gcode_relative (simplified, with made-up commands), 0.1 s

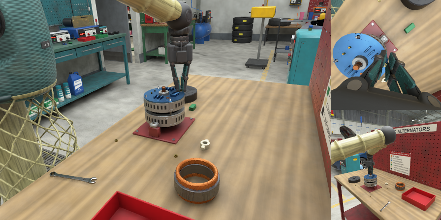R 774 -165 151, 1 -1 -100, 98 19 1, 9. Camera 802 -954 424, -10 90 -42, 100 9 -4

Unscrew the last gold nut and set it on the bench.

G91 G1 X2.3 Y-0.3 Z0.0 A-0.1 B0.0 C-10.4 S24.3
